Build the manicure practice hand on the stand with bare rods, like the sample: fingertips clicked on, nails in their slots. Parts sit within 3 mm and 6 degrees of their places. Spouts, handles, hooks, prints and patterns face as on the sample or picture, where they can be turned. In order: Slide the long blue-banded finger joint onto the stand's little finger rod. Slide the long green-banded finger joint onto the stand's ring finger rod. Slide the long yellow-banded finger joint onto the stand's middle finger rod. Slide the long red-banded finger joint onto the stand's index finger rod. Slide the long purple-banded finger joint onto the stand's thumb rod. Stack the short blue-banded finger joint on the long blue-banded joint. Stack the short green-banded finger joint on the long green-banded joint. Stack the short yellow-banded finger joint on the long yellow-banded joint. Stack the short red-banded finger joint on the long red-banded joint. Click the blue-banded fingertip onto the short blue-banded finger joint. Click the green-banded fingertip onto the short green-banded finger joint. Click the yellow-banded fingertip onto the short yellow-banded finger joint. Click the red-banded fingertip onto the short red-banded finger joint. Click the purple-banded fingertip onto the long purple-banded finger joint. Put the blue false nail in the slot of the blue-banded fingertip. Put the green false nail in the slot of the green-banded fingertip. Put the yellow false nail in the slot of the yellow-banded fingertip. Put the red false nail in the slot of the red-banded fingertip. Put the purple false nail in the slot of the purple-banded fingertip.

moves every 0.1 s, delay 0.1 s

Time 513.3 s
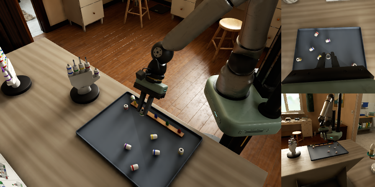C545 R497653380469587460422501562018e584545404

R458482531500508501500e482508492
R457481531500508501500
R457481531500508500500
R458482531500507500500
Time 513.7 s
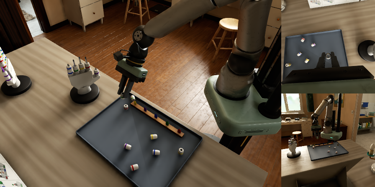C545 R476643396464587465431500572018e575549401

R458482531500507501500
R458482531500508501500
R458482531500508501500
R457482531500508501500
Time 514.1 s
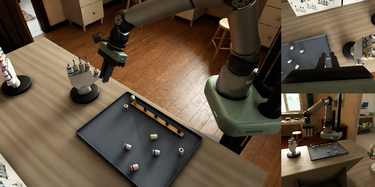C545 R458635410460587470439500580018e562555401

R457483531500508500500
R457485532500508500500e465523507
R458489532500507501500e465525510
R460493529499507501500
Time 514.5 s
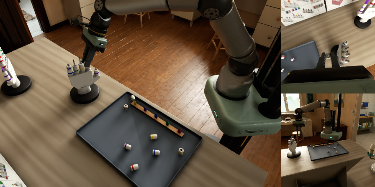C545 R441629423458587474448500586018e546565405

R469497523499506501500
R479499516500504501500
R490499507
hold
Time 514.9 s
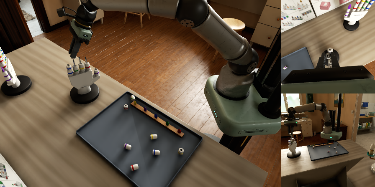C545 R429628432455586477455500589018e538572410

hold
R500500500
hold
hold
hold
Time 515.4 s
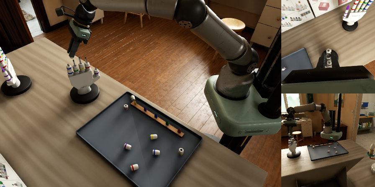C545 R429628433455586477455500589018e538572410

R501504500
R501508500
R500509500
R500511500
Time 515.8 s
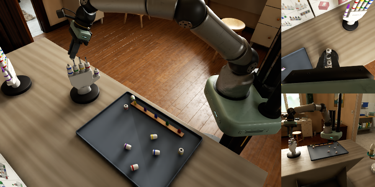C545 R429631433455586477455500589018e538572410

R500518500
R500523500
R500518500
R500510500
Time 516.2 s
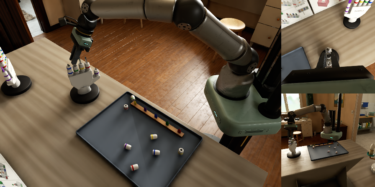C545 R429639433455586477455500589018e537574409

hold
hold
hold
R500502500500500500513
hold
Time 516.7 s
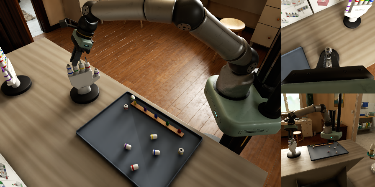C545 R429639433455586477455500589018e537574409

hold
hold
hold
hold
R500494500
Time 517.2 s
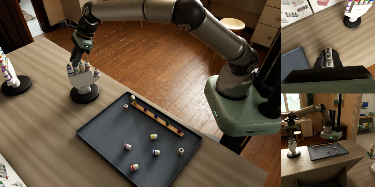C545 R429640433455586477455500589031e537574409

R500484500
R506474496
R514467490500498499500e516485493
R525472481500496500500e524479487
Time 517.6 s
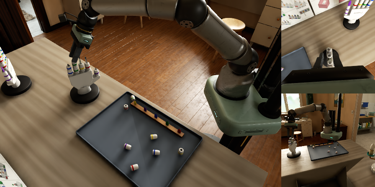C545 R432629430455586476454500589031e541570408

R536491473500495500500
R543506469500494500500
R543514469500494499500
R542518470500494499500
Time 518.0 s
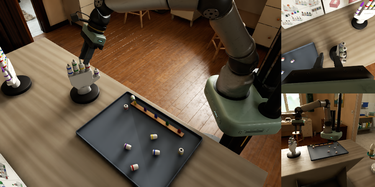C545 R449630418457586473446500584031e556558401

R541519469500494500500
R542519469500495500500
R542520470500495499500
R542520470500494499500e528488500
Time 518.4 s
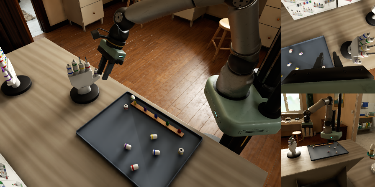C545 R470639402460586469439500579031e571550400

R541519470501494499500
R541519470501494500500
R541519470500494500500
R541519470499494499500
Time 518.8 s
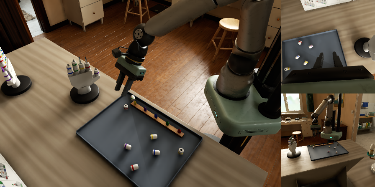C545 R486647390462586466433499574031e582546402

R542520469500494499500
R542520470500495500500
R542519470500494500500
R541519470500494499500
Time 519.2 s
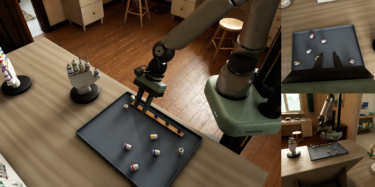C545 R504656376466586463426500568031e589543406

R541519470500494499500
R542519470500495500500
R542520470500495500500e508501493
R541520470500494500500e507502488
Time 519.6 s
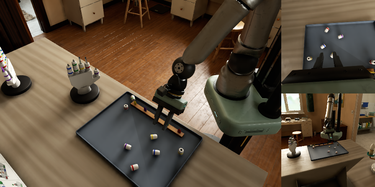C545 R525665361470587460420500560031e593542405

R540519470500494500500e506503486
R534515476500495499500e506503485
R524511483500497499500e506503487
R513507490499498500500e504502492
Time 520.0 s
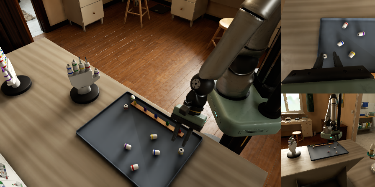C545 R537671351472587459417500556031e596544399

R506503496e501501496
hold
hold
hold
hold
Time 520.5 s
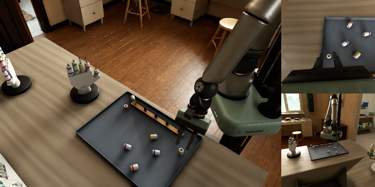C545 R538672350473587458416500555031e596544398

R500506500
R499513500
R499519500
R500521500
